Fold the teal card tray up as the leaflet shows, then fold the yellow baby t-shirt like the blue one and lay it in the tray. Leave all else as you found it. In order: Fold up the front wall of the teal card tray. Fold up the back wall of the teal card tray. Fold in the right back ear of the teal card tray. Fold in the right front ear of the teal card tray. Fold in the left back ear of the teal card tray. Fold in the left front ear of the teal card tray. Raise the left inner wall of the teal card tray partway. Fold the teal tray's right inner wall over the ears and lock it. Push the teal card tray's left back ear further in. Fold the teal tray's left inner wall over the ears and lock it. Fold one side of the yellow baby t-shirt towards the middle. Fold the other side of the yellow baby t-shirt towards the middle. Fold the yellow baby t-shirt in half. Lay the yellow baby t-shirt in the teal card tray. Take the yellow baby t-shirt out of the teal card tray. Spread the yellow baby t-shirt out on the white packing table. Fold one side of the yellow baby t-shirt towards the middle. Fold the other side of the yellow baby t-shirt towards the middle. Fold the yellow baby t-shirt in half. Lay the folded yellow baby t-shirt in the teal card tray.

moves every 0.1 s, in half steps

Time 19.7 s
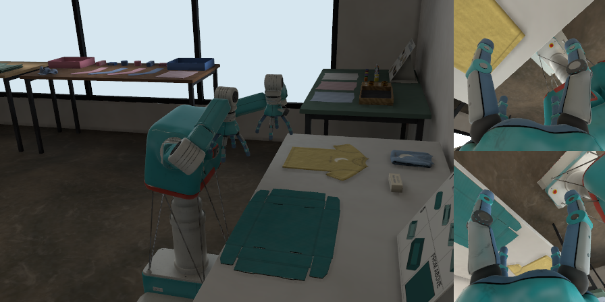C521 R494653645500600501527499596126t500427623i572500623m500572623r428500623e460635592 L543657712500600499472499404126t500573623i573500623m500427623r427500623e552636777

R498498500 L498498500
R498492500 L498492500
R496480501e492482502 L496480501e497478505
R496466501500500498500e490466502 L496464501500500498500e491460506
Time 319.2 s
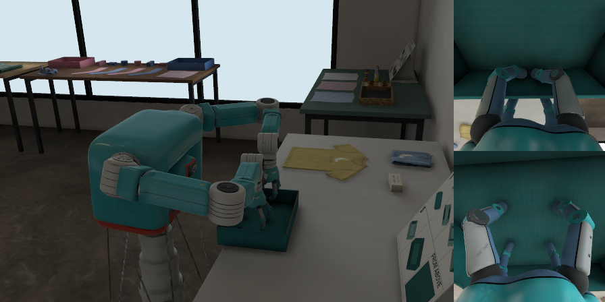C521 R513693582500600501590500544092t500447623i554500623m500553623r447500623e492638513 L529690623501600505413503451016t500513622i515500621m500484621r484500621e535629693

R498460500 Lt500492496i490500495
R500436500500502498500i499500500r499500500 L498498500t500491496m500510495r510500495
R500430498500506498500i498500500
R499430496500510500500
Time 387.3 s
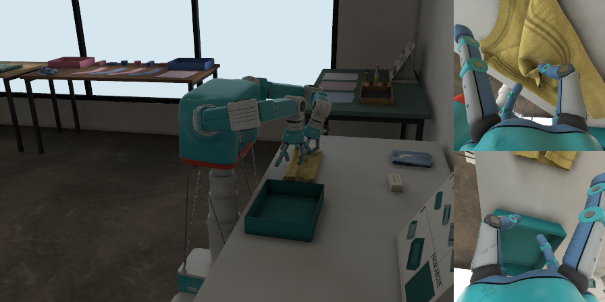C521 R555664646500600500564500424040t500473623i596500608m500526623r407500611e506602592 L579688731467594510590534473040t500527623i593500611m500473623r407500611e599641798

R485490465500524500500 L470496512
R484490463500526500500e465492490 L469496510
R484490461498526500500e462490489 L469498510
R484490461498526500500 L470498512
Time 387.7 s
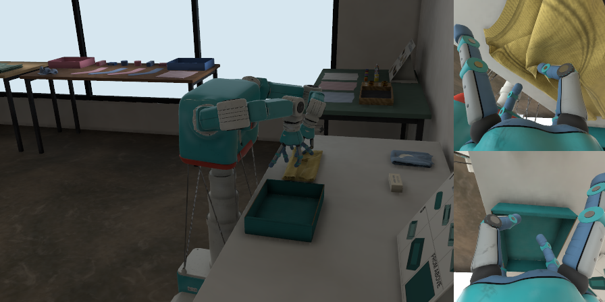C521 R552662638500600500549500413040t500473623i596500608m500526623r407500611e498601590 L573688733468594510590534473040t500527623i593500611m500473623r407500611e598642800

R484492461500526500500 L470498512
R484492461500524500500 L470498512
R484492461500524500500 L470496512
R483494459500526500500 L469492510
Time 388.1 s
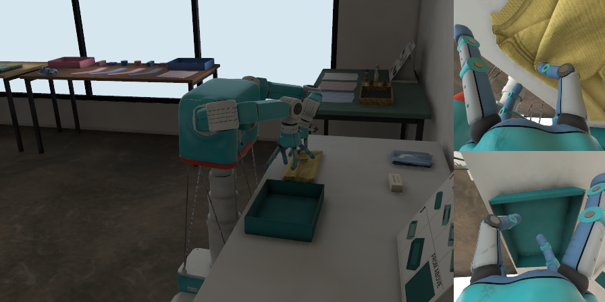C521 R549661629500600500532500405040t500473623i596500608m500526623r407500611e490601587 L567688736468594510590534473040t500527623i593500611m500473623r407500611e598642801

R483494457500526500500 L473486507
R483494457500524500500 L482474502
R483496459498524500500 L489464499
R487498466498520500500 L493458496
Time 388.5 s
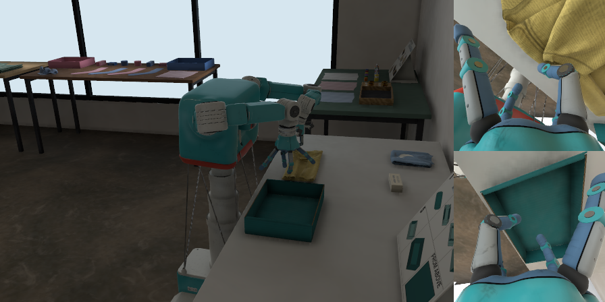C521 R545660620500600500513500401040t500473623i596500608m500526623r407500611e481601586 L563683736468594509590534473040t500527623i593500611m500473623r407500611e598640801

R490498476500514500500 L493462496
R493496487500508500500 L495476497
R497496497
hold
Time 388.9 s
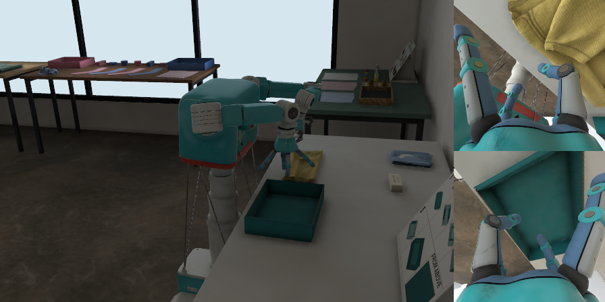C521 R544660616500600500506500400040t500473623i596500608m500526623r407500611e479602586 L562678735468594510590534473040t500527623i593500611m500473623r407500611e599637799

hold
L498496492498506500500t500497500m500503500
L500492484496512499500t500495499i502500498m500508498
L502490475493520496500t500498500i503500497m500503500
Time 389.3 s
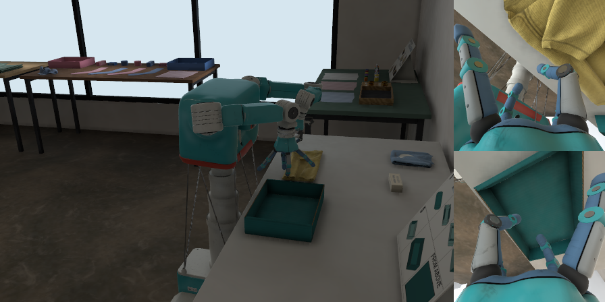C521 R544660616500600500506500400040t500473623i596500608m500526623r407500611e479602586 L562678734468594510589534470037t500525623i593500611m500475623r407500611e599637797

L502488467492526494500t500495498i502500498m500509497r497500498
L501488465492528492500t500488495i500500499m500517492r500500499
L501490463490528492500t500501501i502500498m500498501r497500497
L501492465490528494500i502500498m500492503
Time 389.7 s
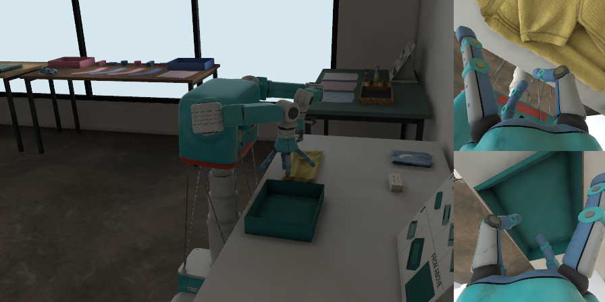C521 R544660616500600500506500400040t500473623i596500608m500526623r407500611e479602586 L563676726475596509582526450016t500516620i591500613m500487619r407500611e600636789

L501492465490530494500
L501492463490530494500
L501492463490528494500
L499492463490528494500
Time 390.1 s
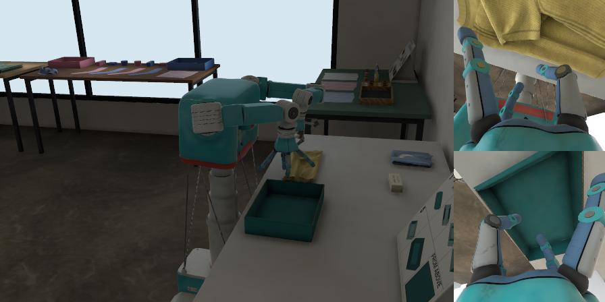C521 R544660616500600500506500400040t500473623i596500608m500526623r407500611e479602586 L563675719480598508572520433033t500523623i590500613m500477623r404500608e599635781

L499494463490528494500
L499496463490530494500
L500496461490530494500
L500498459492530494500
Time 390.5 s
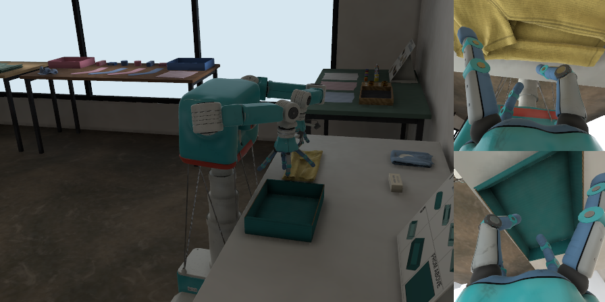C521 R544660616500600500506500400040t500473623i596500608m500526623r407500611e479602586 L564674710486599505554511416033t500523623i590500614m500477623r404500608e598634773

L499500457495530495500
L499500455497530495500
L498500453497530495500
L498500453495530495500
